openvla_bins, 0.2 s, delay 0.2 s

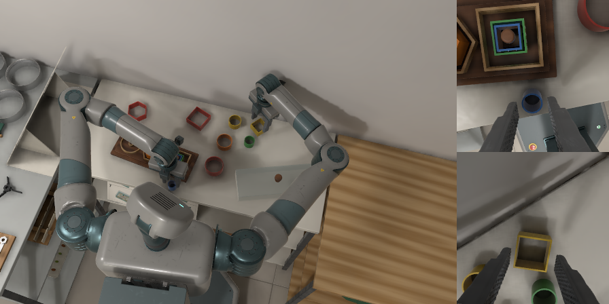R 127 -118 1808, -5 43 90, 59 74 -32, 62. L -212 110 1685, -4 43 90, 95 29 -10, 42. Base. Camera 1633, 4 -43 -90

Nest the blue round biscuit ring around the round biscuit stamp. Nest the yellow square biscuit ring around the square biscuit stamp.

127 127 128 128 128 128 124 128 128 129 128 128 128 83 128 128 128
